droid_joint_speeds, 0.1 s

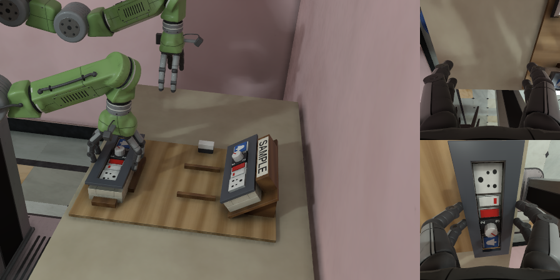R joints -14 -42 82 69 117 153 -49, 371 -121 70, -9 0 -100, -100 1 9, 90, tips 18 -53 147, 18 53 147, -18 54 147, -18 -52 146. L joints 3 -30 95 51 112 157 -161, 454 219 150, 0 0 -100, 0 -100 0, 126, tips 18 74 147, 18 -74 147, -18 -74 147, -18 74 147. Torso joints 677. Base. Camera 677 -1062 805, -6 82 -56, 99 11 6

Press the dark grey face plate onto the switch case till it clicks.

[-0.03, 0.06, -0.17, 0.08, 0.08, -0.09, 0.11, 0.40, 0.000, 0.000, 0.000, 0.000, 0.000, 0.000, 0.000, 0.000, 0.000, 0.000, 0.000, 0.000, 0.00, 0.00, 0.00, 0.00, 0.00, 0.00, 0.00, 0.00, 0.000, 0.000, 0.000, 0.000, 0.000, 0.000, 0.000, 0.000, 0.000, 0.000, 0.000, 0.000, 0.000, 0.000, 0.000, 0.00]
